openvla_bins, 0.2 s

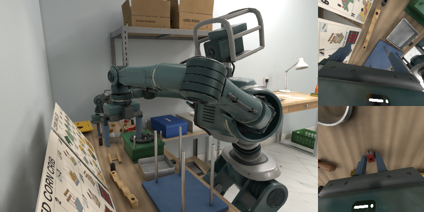R -350 169 1259, 1 98 21, -84 13 -52, 27. L -118 108 683, 2 97 23, 76 -16 63, 110. Base. Camera 455, -2 -98 -22

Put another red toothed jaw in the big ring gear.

128 128 128 128 128 128 4 128 128 128 128 128 128 255 128 128 128
